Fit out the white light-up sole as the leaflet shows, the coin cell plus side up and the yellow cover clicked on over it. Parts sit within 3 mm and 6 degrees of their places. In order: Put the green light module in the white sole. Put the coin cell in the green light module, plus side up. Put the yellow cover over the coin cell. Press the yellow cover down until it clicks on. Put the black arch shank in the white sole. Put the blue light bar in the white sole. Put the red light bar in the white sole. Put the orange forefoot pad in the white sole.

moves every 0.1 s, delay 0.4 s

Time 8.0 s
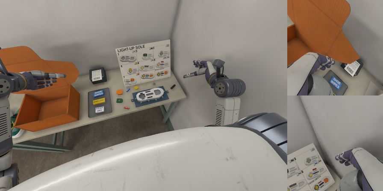C559 R566601355440560553560489579096t515488623i521606624m504606625r487607622l472604602e582627243 L400592334555560559584459463096t515512623i521394624m504394625r487393622l472396602e385605231

hold
L498495500501499501500
L495487500503499503500
L490473500507497505500
L485461500510496507500
L485460500511495507500
L488469499508497506500
L494485499504498503500
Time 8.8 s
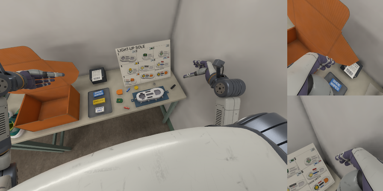C559 R566601355440560553560489579096t515488623i521606624m504606625r487607622l472604602e582627243 L398587334552559562585463463096t515512623i521394624m504394625r487393622l472396602e384604232

L497493500502499501500
hold
hold
hold
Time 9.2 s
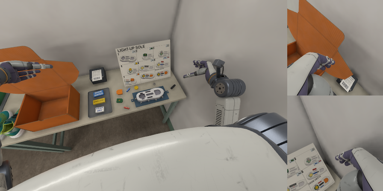C559 R566601355440560554560489579096t515488623i521606624m504606625r487607622l472604602e582627243 L393575334545556570590474464096t515512623i521394624m504394625r487393622l472396602e382601233

B500501500
B500510500
B500524500
B500541500
B500552500
B500558500
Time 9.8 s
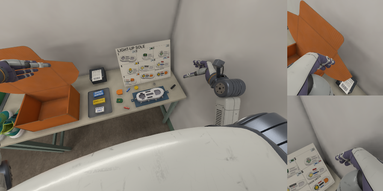C559 R566601355440560553560489579096t515488623i521606624m504606625r487607622l472604602e581627243 L393575334544555571590474464096t515512623i521394624m504394625r487393622l472396602e381601233

B500557500
B500551500
B500539500
B500524500
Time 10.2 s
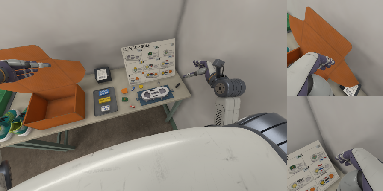C559 R566601355440559553560489579096t515488623i521606624m504606625r487607622l472604602e579627243 L393575334544555571590474464096t515512623i521394624m504394625r487393622l472396602e379601232

hold
hold
hold
hold
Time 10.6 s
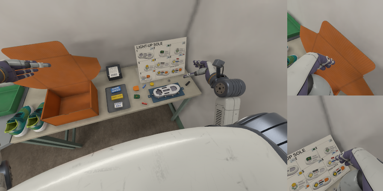C559 R566601355440560554560489579096t515488623i521606624m504606625r487607622l472604602e583627243 L393575334545555571590474464096t515512623i521394624m504394625r487393622l472396602e382601233

hold
hold
hold
hold
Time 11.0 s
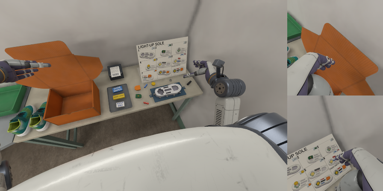C559 R566602354440559553560489579096t515488623i521606624m504606625r487607622l472604602e581627243 L393574334544555571590474464096t515512623i521394624m504394625r487393622l472396602e381601233

hold
hold
hold
R499501500 L499501500
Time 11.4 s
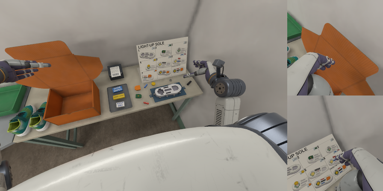C559 R566601355440560554560489579096t515488623i521606624m504606625r487607622l472604602e583627243 L393575334544555571590474464096t515512623i521394624m504394625r487393622l472396602e383601233

R500505500e500505500 L500505500e500505500
R501511500e500511500 L501511500e500511500
R500518500e500519500 L501518500e500519500
R500524500e499522499 L500524500e501523499
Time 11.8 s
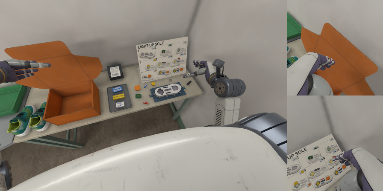C559 R566601355440560554560489579096t515488623i521606624m504606625r487607622l472604602e583627243 L393575334544555571590474464096t515512623i521394624m504394625r487393622l472396602e382601233

R499530500e498524496 L499530500e502527496
R500529500e498524497 L499529500e501526497
R500525500e500524499 L500525500e500524499
R500523500e501524501 L501523500e500523501
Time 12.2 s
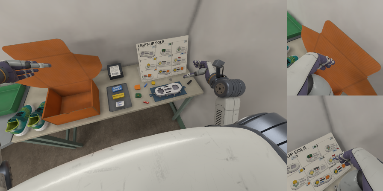C559 R566602355440560554560489579096t515488623i521606624m504606625r487607622l472604602e582628243 L393575334544555571590474464096t515512623i521394624m504394625r487393622l472396602e382603233

R500523500e501524501 L501523500e500524501
R500524500e500524500 L500524500e500524501
R500523500e500524500 L499524500e500524500
R500523500e500524500 L500524500e500524500
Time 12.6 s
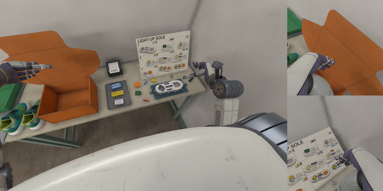C559 R566603355440559554560489579096t515488623i521606624m504606625r487607622l472604602e582628242 L393576334544555571590474464096t515512623i521394624m504394625r487393622l472396602e383603232

R500524500e500523500 L500523500e500524500
R500524500e500524500 L500524500e500524500
R500525500e500524500 L500524500e500524500
R500523500e500524501 L500524500e500524500
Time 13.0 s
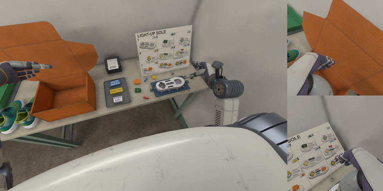C559 R566603355440559554560489579096t515488623i521606624m504606625r487607622l472604602e582628242 L393576334544555571590474464096t515512623i521394624m504394625r487393622l472396602e383603232

R500522500e501524501 L500522500e499522501
R500517500e503523505 L500517500e498520504
R500511500e503517505 L500511500e498514504
hold
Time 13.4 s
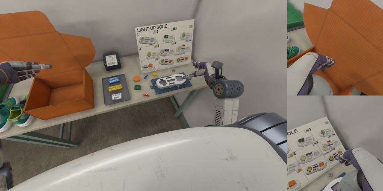C559 R566603355440560554560489579096t515488623i521606624m504606625r487607622l472604602e582628242 L393576334544555571590474464096t515512623i521394624m504394625r487393622l472396602e383603232

L500500500
hold
hold
hold
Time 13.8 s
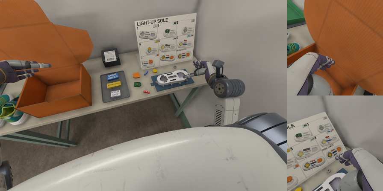C559 R566601355440560553560489579096t515488623i521606624m504606625r487607622l472604602e583627244 L393575334544555571590474464096t515512623i521394624m504394625r487393622l472396602e382601233

hold
Ri499500500m500495500r500499500
Ri497500500m500471496r500482501l500495503
Ri495500500m501446477r501452490l503467506
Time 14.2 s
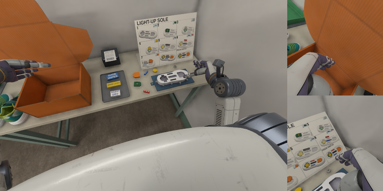C559 R566601355440560553560489579096t515488623i521606624m504606625r487607622l472604602e583627243 L393575334544555571590474464096t515512623i521394624m504394625r487393622l472396602e382601233

Ri495500500m502446460r502437461l507440489
Rm502467455r502455449l507442460
Rm501489470r502480459l502469454
Rr501497482l501494468
Rr500499496l501500491
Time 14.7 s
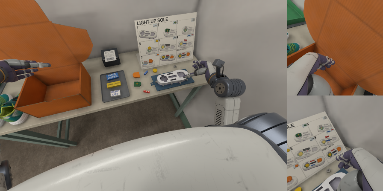C559 R566601355440560553560489579082t515488623i517605624m505564613r488573619l474584609e582627243 L393575334544555571590474464096t515512623i521394624m504394625r487393622l472396602e382601233

Rr500501495l501500496
R497501500500499500500t500508502i500486502
R489503501500494499500t500512502i500483502
R477505503501487498500t500512501i500485501r500500499
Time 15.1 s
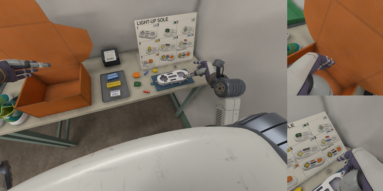C559 R566601355440560554560489579072t515488623i515605624m506544575r490539571l478539562e582627243 L393575334544555571590474464096t515512623i521394624m504394625r487393622l472396602e382601233

R463508505502476497500t500511500i500489500
R454510506504466495500t500509500i500496500
R452510506507459491500t500510500i500496500
R455509506510457489500t500502500i500497500m500500499e546475536
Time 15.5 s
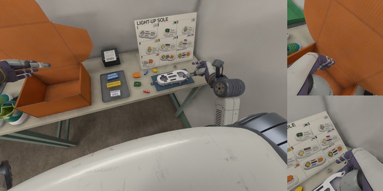C559 R563602355438560551556489582056t515497625i515591626m506544575r490541566l479539560e584627244 L393575334544555571590474464096t515512623i521394624m504394625r487393622l472396602e382601233

R459507506512457487500t500498500i500499500e539475545
R463506505514457485500t500502500i500499500e528477551
R465505505516458484500t500502500e518478555
R468504504517459483500e506481556
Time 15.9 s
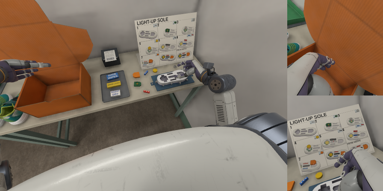C559 R546606356427564524514480597041t515508625i515584626m506544575r490540566l479539560e600620253 L393575334544555571590474464096t515512623i521394624m504394625r487393622l472396602e382601233

R469504503518460483500t500503500
R470503502519460483500i500496500r500500499l500500499
R471504502519460484500t500499500i500499500l500500499
R473503502519460484500t500501500i500498500
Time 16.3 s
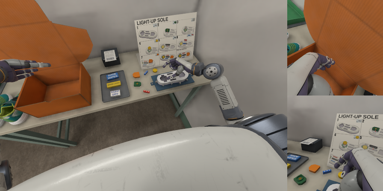C559 R532608356435576497457466584040t515509625i515583626m506544574r490540566l479539560e607611272 L393574334544555571590474464096t515512623i521394624m504394625r487393622l472396602e382601233

R473503501519460484500i500502500l500500501
R474503500519460485500l500500501
R474504500518459486500r500500501
R474504500517458487500
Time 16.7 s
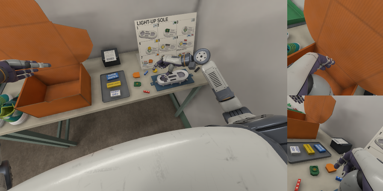C559 R522611357457590489415465540037t515510625i515581626m506544574r490540566l479539559e602606293 L393575334544555571590474464096t515512623i521394624m504394625r487393622l472396602e382601233

R474504500515457488500
R474505500513456489500
R473505500510455490500e456476535
R472505500508455491500e461466535
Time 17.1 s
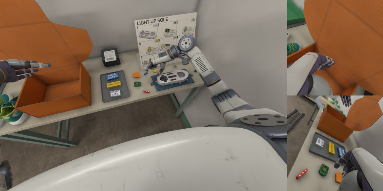C559 R513613357480598495404480483037t515511625i515582626m506544574r490540566l478539560e590600311 L393575334544555571590474464096t515512623i521394624m504394625r487393622l472396602e382601233

R472507501505455493500e462456535
R473510502502455494500e459452531
R476515502498457496500e452457525
R479518501496462497500e452466516
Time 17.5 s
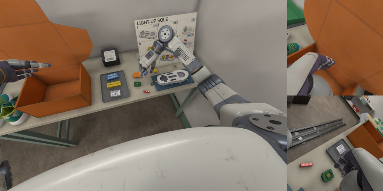C559 R503615357495600504428499430037t515511625i515582626m506544574r490540566l478539560e574590324 L393575334544555571590474464096t515512623i521394624m504394625r487393622l472396602e382601233

R488520501495473498500e462479508
R495518501497483499500e476488504
R500511501
R500504500500497500500
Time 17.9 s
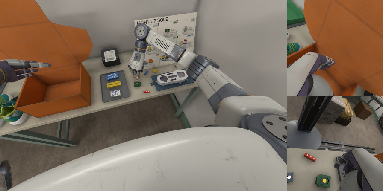C559 R493619358499600504479504402037t515511625i515582626m506544574r490540566l478539560e557574334 L393575334544555571590474464096t515512623i521394624m504394625r487393622l472396602e382601233

hold
hold
R500511498t500501500i500498500
R500522497t500504500i500495500
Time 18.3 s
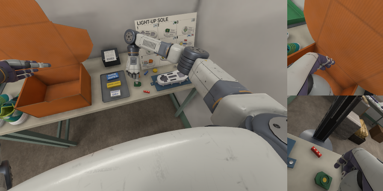C559 R491624358500600500499500400037t515511625i515582626m506544574r490540566l478539560e551571335 L393575334544555571590474464096t515512623i521394624m504394625r487393622l472396602e382601233

R500528497
R500525499i500495500
R500518499t500504500i500495500
R500512499t500504500i500495500
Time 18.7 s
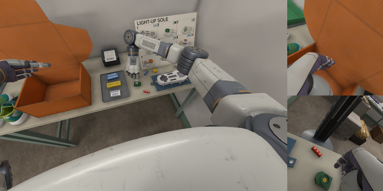C559 R491626358500600500500500400036t515512625i515582626m506544574r490540566l478539560e550573334 L393575334544555571590474464096t515512623i521394624m504394625r487393622l472396602e382601233

Rt500504500i500494500
R500502500t500505500i500494500
Rt500505500i500494500
Rt500506500i500494500
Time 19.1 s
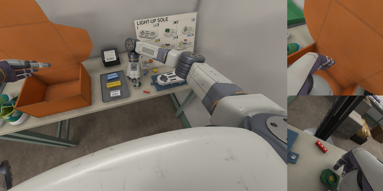C559 R491635357500600500500500400028t515516625i515575626m506544574r490540566l478539560e549576333 L393575334544555571590474464096t515512623i521394624m504394625r487393622l472396602e382601233

Rt500506500i500493500
Rt500502499i500496499
Rt500506498i501492498m500500499r500500498l501500499
R500496501500501500500t500511497i501488496m500500497r500500497l501500497
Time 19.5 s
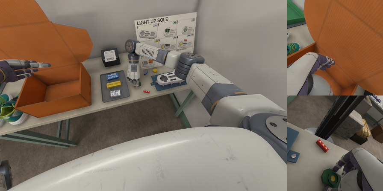C559 R491636357500600500500500400021t516521625i515570626m506544574r490540566l478539560e549576333 L393575334544555571590474464096t515512623i521394624m504394625r487393622l472396602e382601233

R500487500500503500500t500513497i501488497
R503478501500511500500t501513497i501488497m500500497r500500497l501500497
R507473501500523500500m500500497r500500497l501500497e532493502
R514475502500534500500m500500497e546496500
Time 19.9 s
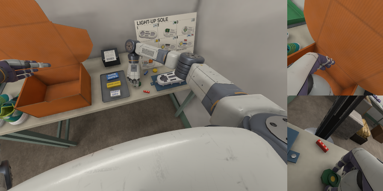C559 R491636357500600500500500400019t515522624i515568626m506544573r490540566l479539559e549576333 L393575334544555571590474464096t515512623i521394624m504394625r487393622l472396602e382601233

R519480503500540501500t501512498m500500497r500500497l500500498e555499496
R522488503500542501500m500500497r500500497l500500498
R523493503500542501500
R522497503499542500500m500500497r500501497l500501498
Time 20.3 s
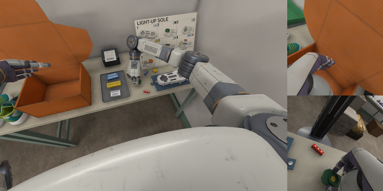C559 R493628358500600500480500402018t515523624i515568625m506544569r490540562l479539556e559574334 L393575334544555571590474464096t515512623i521394624m504394625r487393622l472396602e382601233

R522499503499543500500
R521500503500543500500e550499478
R521500503500543501500m500501498r499501499l500501499e548495477
R521500503500542501500
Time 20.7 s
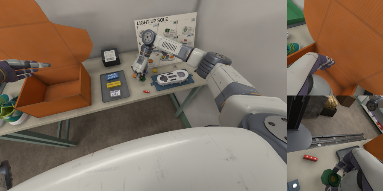C559 R501623359500600501432501426018t515523624i515568625m506544566r490540559l479539553e581576329 L393575334544555571590474464096t515512623i521394624m504394625r487393622l472396602e382601233

R521501503500542501500
R520500503500542500500r500502499l500501499
R520500503500542500500
R520500503500542500500
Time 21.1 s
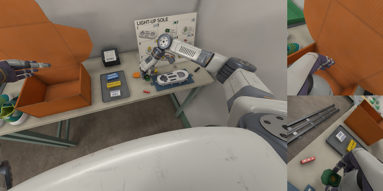C559 R509623360500600500403500474018t515523624i515568625m506544563r490541557l479541552e599575321 L393575334544555571590474464096t515512623i521394624m504394625r487393622l472396602e382602233

R521500503500542501500
R523500503500543501500
R524500504500543500500
R525501504499542500500
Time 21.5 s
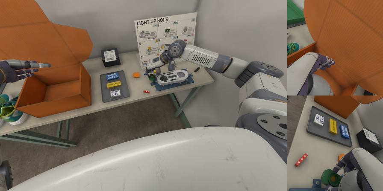C559 R517623361500600501404500529018t515523624i515568625m506545563r490543556l478542551e611572313 L393575334544555571590474464096t515512623i521394624m504394625r487393622l472396602e382602233

R527501505500541500500
R526503505500534500500
R522506504500525500500e504499496
R514508502500514500500
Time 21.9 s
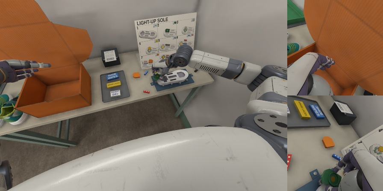C559 R525624363500600500434500575018t515523624i515568625m506545563r490543556l478542551e616571307 L393575334544555571590474464096t515512623i521394624m504394625r487393622l472396602e382602233

R506507501
hold
R500502500
hold
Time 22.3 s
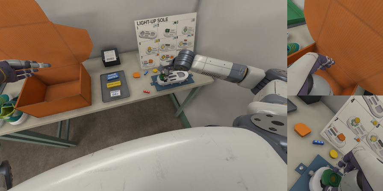C559 R535625364500600500469500595018t515523624i515568625m506545563r490543556l478542551e618571305 L393575334544555571590474464096t515512623i521394624m504394625r487393622l472396602e382601233

hold
hold
R500501499501500502500
R500502499502500504500
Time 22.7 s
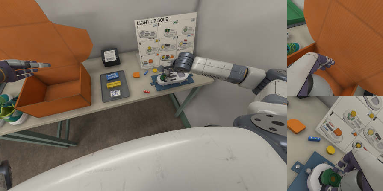C559 R536626364500600500472500596018t515523624i515568625m506545563r490543556l478542551e618572305 L393575334544555571590474464096t515512623i521394624m504394625r487393622l472396602e382601233

R500504499
R500504499
R500504500
R500503500
hold
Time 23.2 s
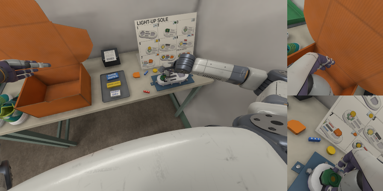C559 R535627364497600502472497596018t515523624i515568625m506545563r490543556l478542551e619572303 L393575334544555571590474464096t515512623i521394624m504394625r487393622l472396602e382601233

R500501500
hold
hold
R500499500t500506499i501494499
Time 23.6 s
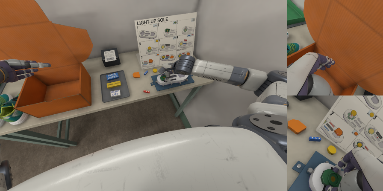C559 R535628364497600502472497596018t515523624i515568625m506545563r490543556l478542551e619572303 L393575334544555571590474464096t515512623i521394624m504394625r487393622l472396602e382601233

R500498500t499500500i500499500
R500496500t500498500i500502500
R500494500t500496500i500504500
R500490500t500495500i500507500m500499503r500499502l500499501
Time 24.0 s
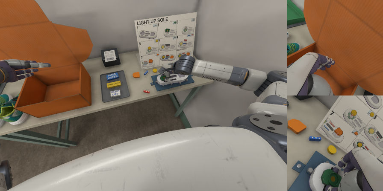C559 R535628364497600502472497596019t515523624i515568625m506545563r490543556l478542551e619572303 L393575334544555571590474464096t515512623i521394624m504394625r487393622l472396602e382601233

R500487500m500499507r500497503l501497503
R500490500t500499500i500503500m500498507r500498506l500499504
R500495500m500499507r500499504l500499503
Rm500500505r500500503l501499506
